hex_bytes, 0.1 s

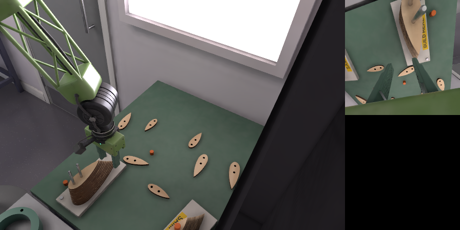R -169 702 498, 0 100 -1, -84 0 54, 47. Camera 827, 3 70 71, 100 -4 0

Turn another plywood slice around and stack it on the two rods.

6FD75680E8008008008C0
